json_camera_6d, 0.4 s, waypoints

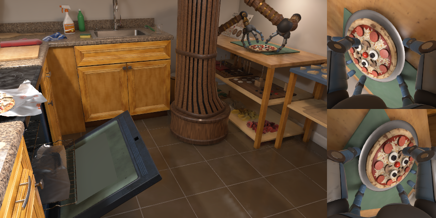R 1032 -597 2408, -42 68 60, -18 -71 68, 159, tips 0 -89 179, 89 0 179, 0 89 179, -91 0 179. L 878 -644 2507, 39 92 10, -92 39 0, 160, tips 0 90 179, 90 0 179, 0 -90 179, -90 0 179. Base. Camera 1353, 0 -90 -43
{"right": {"position": [1.032, -0.597, 2.408], "rotation": [-0.888, -0.179, -0.424, -0.179, -0.714, 0.677], "gripper": 0.159, "thumb": [0.000, -0.089, 0.179], "index": [0.089, 0.000, 0.179], "middle": [0.000, 0.089, 0.179], "ring": [-0.091, 0.000, 0.179]}, "left": {"position": [0.878, -0.644, 2.507], "rotation": [0.036, 0.095, -0.995, -0.922, 0.387, 0.004], "gripper": 0.160, "thumb": [0.000, 0.090, 0.179], "index": [0.090, 0.000, 0.179], "middle": [0.000, -0.090, 0.179], "ring": [-0.090, 0.000, 0.179]}, "base": [0.000, 0.000, 0.000]}

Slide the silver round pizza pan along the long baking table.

{"right": {"position": [1.032, -0.575, 2.361], "rotation": [-0.861, -0.166, -0.481, -0.235, -0.709, 0.664], "gripper": 0.160, "thumb": [0.000, -0.090, 0.179], "index": [0.090, 0.000, 0.179], "middle": [0.000, 0.090, 0.179], "ring": [-0.084, 0.002, 0.180]}, "left": {"position": [0.874, -0.616, 2.447], "rotation": [0.075, 0.077, -0.994, -0.911, 0.410, -0.037], "gripper": 0.161, "thumb": [0.000, 0.090, 0.179], "index": [0.090, 0.000, 0.179], "middle": [0.000, -0.090, 0.179], "ring": [-0.078, -0.003, 0.180]}, "base": [0.000, 0.000, 0.000]}
